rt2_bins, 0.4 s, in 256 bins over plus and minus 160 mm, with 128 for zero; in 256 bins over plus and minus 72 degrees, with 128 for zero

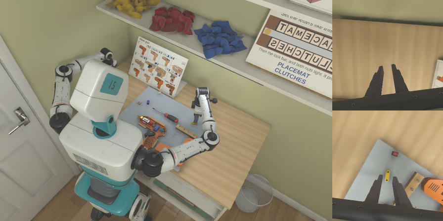R 564 -296 74, -1 0 -100, -97 -23 1, 30. L 591 345 88, 0 0 -100, 100 4 0, 25. Base. Camera -360 -444 1342, 57 22 -79, 41 -91 4

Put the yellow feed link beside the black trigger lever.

0 128 128 103 128 128 128 195 128 128 128 128 128 128 205 128 128 128
